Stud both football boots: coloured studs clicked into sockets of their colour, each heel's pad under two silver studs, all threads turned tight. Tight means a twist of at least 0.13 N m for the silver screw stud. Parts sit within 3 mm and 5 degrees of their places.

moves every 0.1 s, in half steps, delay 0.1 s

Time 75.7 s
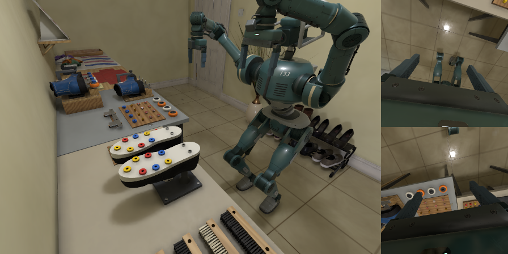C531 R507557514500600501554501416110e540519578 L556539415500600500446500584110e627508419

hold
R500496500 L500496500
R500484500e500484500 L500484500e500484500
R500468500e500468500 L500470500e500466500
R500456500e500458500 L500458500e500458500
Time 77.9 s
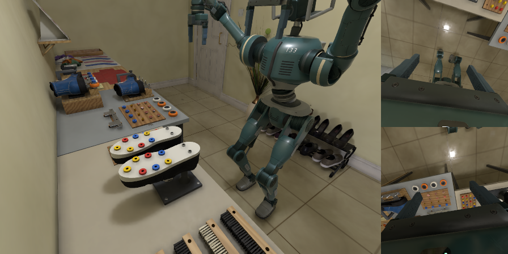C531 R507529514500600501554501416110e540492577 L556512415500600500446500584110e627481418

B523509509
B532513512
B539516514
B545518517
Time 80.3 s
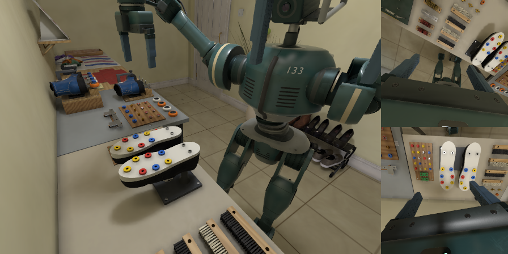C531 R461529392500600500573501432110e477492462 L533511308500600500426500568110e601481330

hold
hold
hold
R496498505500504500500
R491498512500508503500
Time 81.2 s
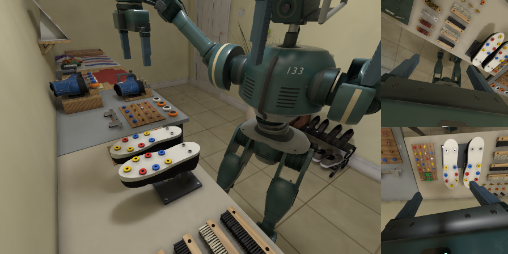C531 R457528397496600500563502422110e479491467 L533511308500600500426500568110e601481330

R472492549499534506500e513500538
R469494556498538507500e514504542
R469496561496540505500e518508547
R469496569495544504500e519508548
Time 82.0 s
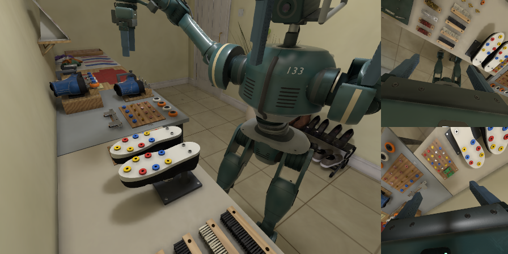C531 R444527426490600498501498400110e486497488 L533511308500600500426500568110e601481330

R479524579493556498500e515534554
R483532573491554494500e514538552
R486538568491554492500
R489544561491554492500
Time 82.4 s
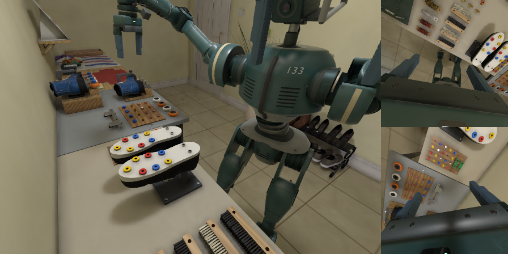C531 R440534442493600495459492409110e489505500 L533511308500600500426500568110e601480330

R493552550493552490500
R496556541494548489500e503552530
R497558530493546488500e497558525
R499560518495544486500e492558519
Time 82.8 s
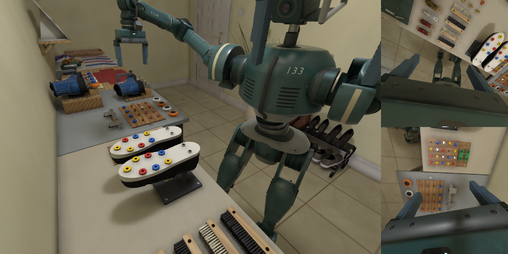C531 R439547451498599490428492431110e489518508 L533511308500600500426500568110e601481330

R500560507496542485500e490554513
R505558496498538487500e485554506
R505554486499534488500e479554499
R504550479502532489500e477548493
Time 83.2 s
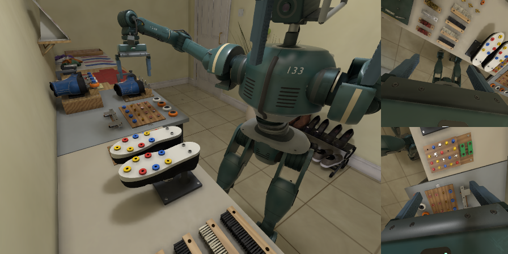C531 R439559451504599487410498456110e486530509 L533511308500600500426500568110e601480330

R505544474502528489500e475540487
R506540468503526490500e478534487
R506534465505526494500e474530482
R505528464506524495500e473528481
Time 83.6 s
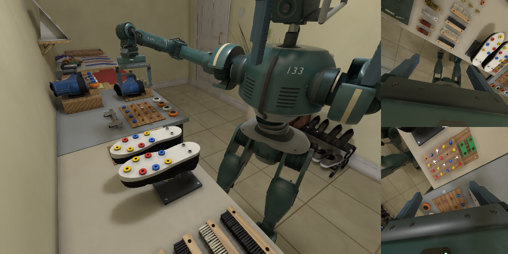C531 R441568445508599488404505473110e482536507 L533511308500600500426500568110e601481330

R505522464506520498500e474520479
R506518465507518500500e477512480
R505514466507518500500e477510480
R504510469506516501500e480506477
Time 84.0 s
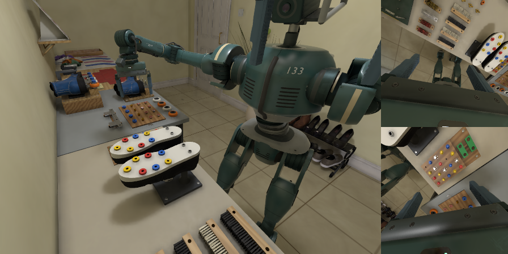C531 R442572436508599493401507491110e476541501 L533511308500600500426500568110e601481330

R504506472505514504500
R503504475506514505500
R503502478506512505500
R501500482505510504500e488496484
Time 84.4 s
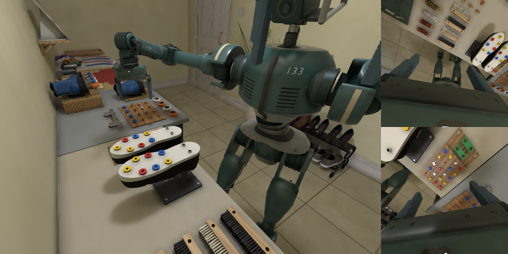C531 R443573430504600497400504502110e472542497 L533511308500600500426500568110e601481330

R501500484505510504500e489496486
R500500487504508505500e492500486
R500500490502506503500e494502489
R501498494501504502500e498490497 Le500502500
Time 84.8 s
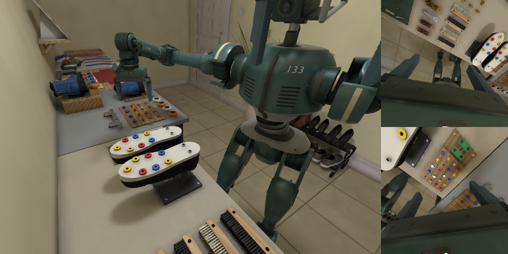C531 R443573428501600499400501508110e470542494 L533511308500600500426500568110e601480329

R500498497501502502500
hold
hold
hold
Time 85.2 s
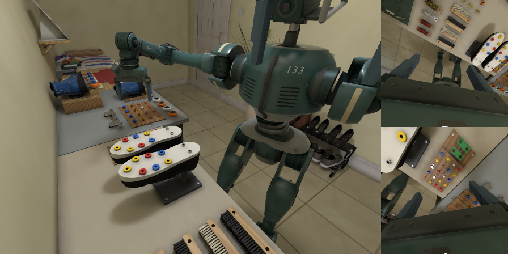C531 R443573427500600500400500509110e470540494 L533511308500600500426500568110e601480329

hold
R500500500500546500460
R500504497502586499460
R501522492502572499460
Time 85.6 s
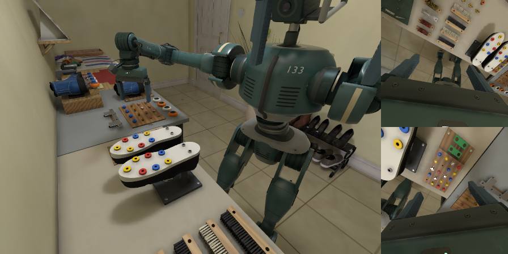C531 R443573427500600500408500540096e470541494 L533511308500600500426500568110e601480329

R504544485500540500460
R507566480500524500460
R508580474500522500460
R508588471500522500460
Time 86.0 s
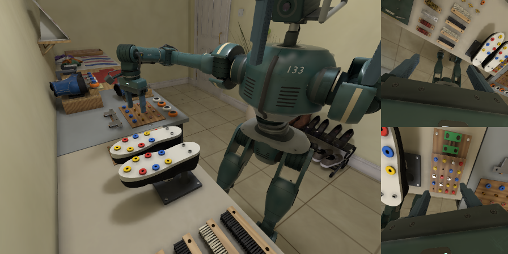C531 R444587423500600500421500561060e469542493 L533511308500600500426500568110e601480329

R508590471500522500466
R508586471500522500500e488504481 Le500502500
R505580474498522501500
R504566479498522501500
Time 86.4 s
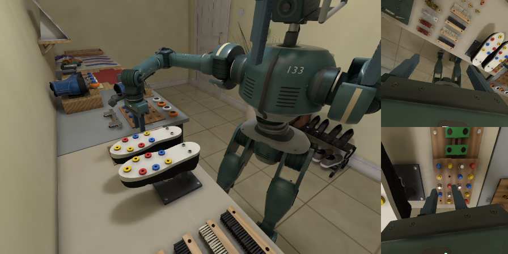C531 R446606416500600500433500574026e467544488 L533511308500600500426500568110e601480329

R505552486500522500500
R503534490500522500500
R502520496500522500500
R499508498
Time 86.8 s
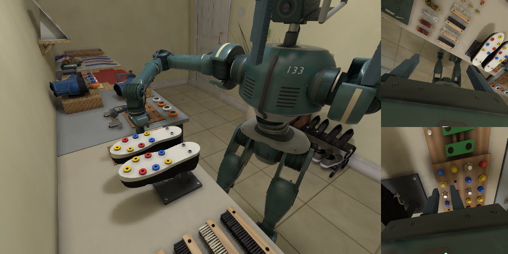C531 R447614414500600500444500583026e465545486 L533511308500600500426500568110e601480329

R500502500500504500500
hold
hold
R503512498
R508526497500498500500
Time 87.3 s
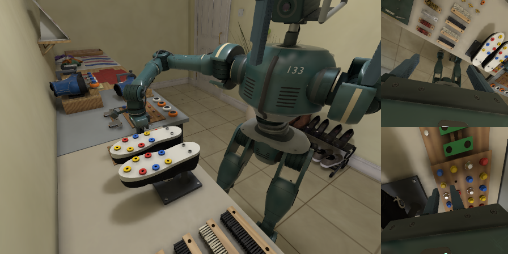C531 R447615414500600500448500585026e465545485 L533511308500600500426500568110e601480329

R506534498
R502532499
R498528501
R500522503
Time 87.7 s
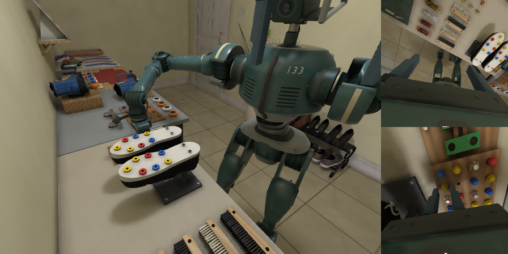C531 R448622413500600500447500585026e464547484 L533511308500600500426500568110e601480329

R500510500
hold
hold
R500500500500500500474
hold
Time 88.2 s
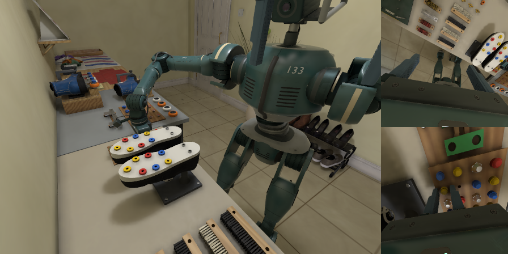C531 R448624414500600500447500585026e464547484 L533511308500600500426500568110e601480329

hold
hold
R500496500
R500474500
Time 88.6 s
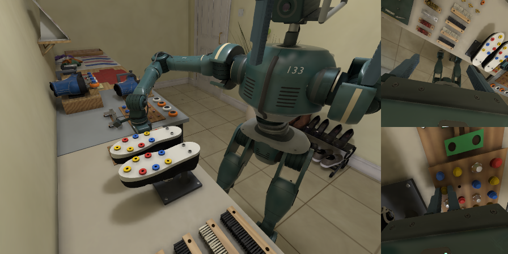C531 R448624414500600500447500585015e464547484 L533511308500600500426500568110e601480329

R500448500
R502422499
R504406495
R506400488
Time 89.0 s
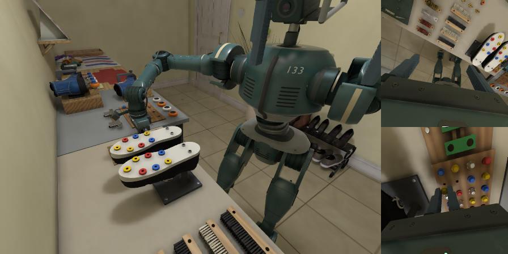C531 R448611413500600500447500585015e465544486 L533511308500600500426500568110e601480329

R511398482e494478489 Le500502500
R517400472e489476478
R522404463e483476465
R528414451e480470450
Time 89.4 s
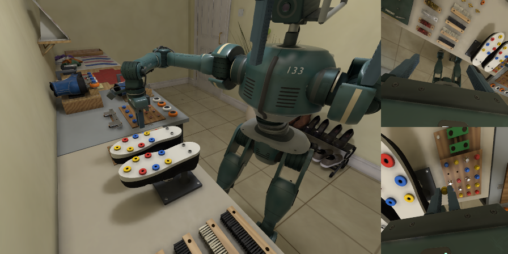C531 R450591410500600500447500585015e464541484 L533511308500600500426500568110e601481329

R536422438e476472435
R543438427e477472427
R548454418e480470417
R552472413e485472411
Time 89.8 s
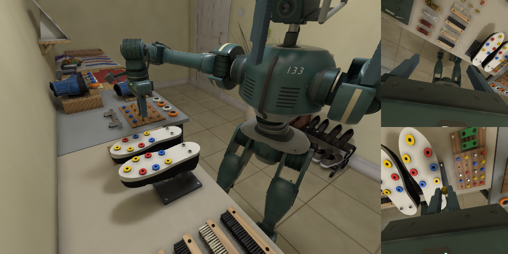C531 R459573394500600500447500585015e458533465 L533511308500600500426500568110e601481329

R554488409
R554500409
R552510410
R549522413
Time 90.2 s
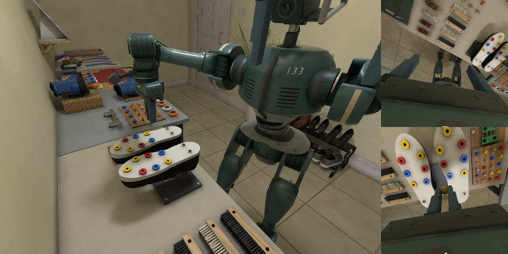C531 R471571374500600500447500585015e457529444 L533511308500600500426500568110e601481329

R545528421
R537528437
R528524454
R515518471
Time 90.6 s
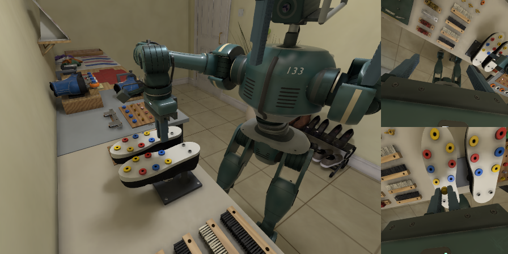C531 R481576359500600500447500585015e460530429 L533511308500600500426500568110e601481329

R508512484
R504508495
hold
hold
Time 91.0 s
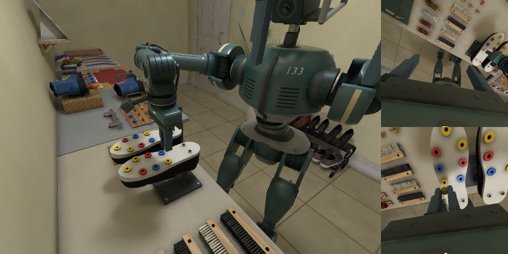C531 R483579355500600500447500585015e460531427 L533511308500600500426500568110e601481329

hold
R500520500
R501540502
R501540502502500499500
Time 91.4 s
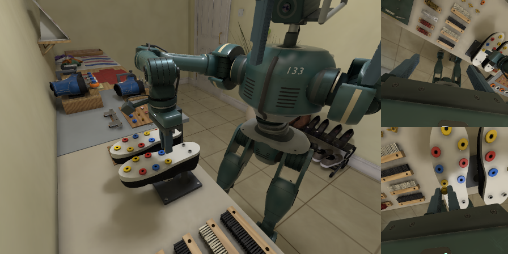C531 R483583356500600500447500585015e460533427 L533511308500600500426500568110e601481329

R500530500
R500522500
R500520500e500500500
R500524500
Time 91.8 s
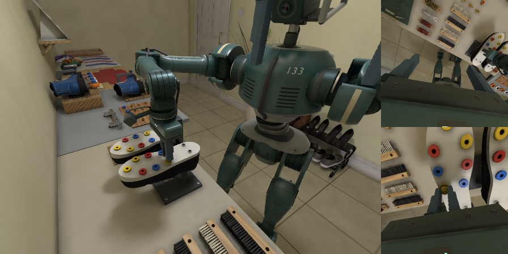C531 R483589355500600500447500585015e460535427 L533511308500600500426500568110e601481329

R500530500
R498532501
R500536503
R500528503
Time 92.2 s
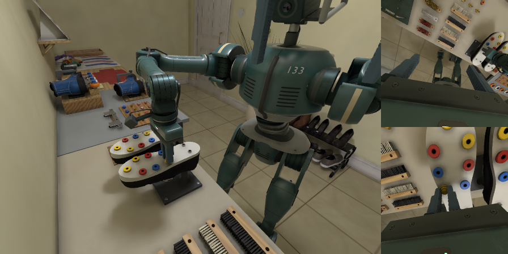C531 R483590355499600499447501585015e459535427 L533511309499600500426500568110e601481329

R500516503
R500506503
R500498503
hold
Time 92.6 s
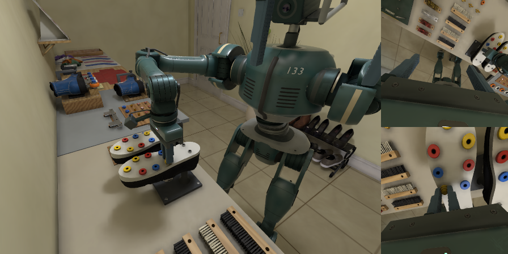C531 R483590355500600500447500585015e459535427 L533512308500600500426500568110e601481329

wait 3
R500496503
R498494501
hold
hold
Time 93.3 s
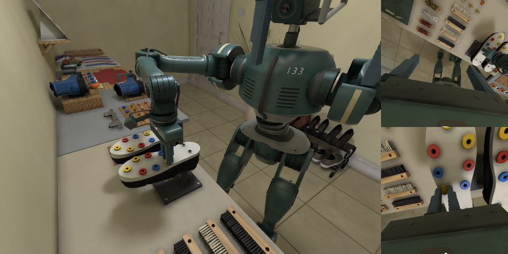C531 R483590355500600500447500585015e460535427 L533511308500600500426500568110e601481329

R498494501500500500511
hold
hold
hold
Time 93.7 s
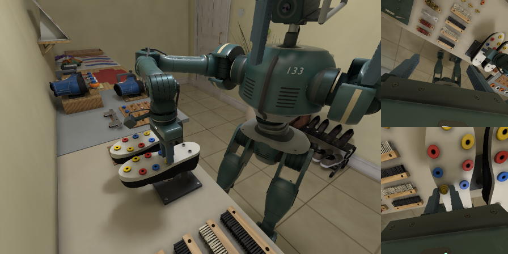C531 R483589356500600500447500585026e459535427 L533511308500600500426500568110e601481329

R500486500
R500462503
R487446520
R465446544
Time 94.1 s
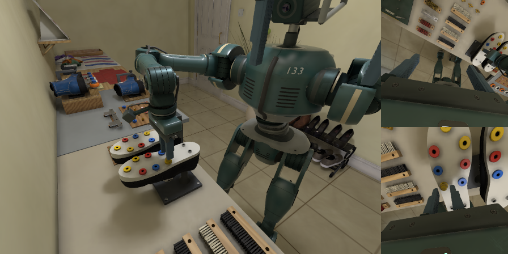C531 R481582357500600500447500585026e459532429 L533511308500600500426500568110e601481329

R448454564
R441462575
R438470580
R437480583
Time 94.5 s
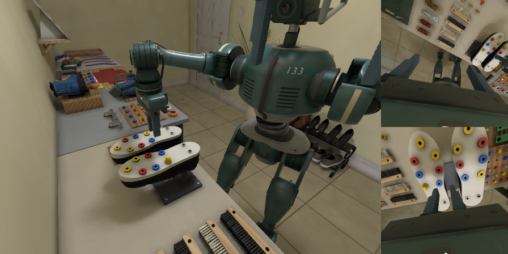C531 R469573373500600500447500585026e457531447 L533511308500600500426500568110e601481329

R436492584
R434504582
R436522578e510516580
R441540575498500501500e515516576
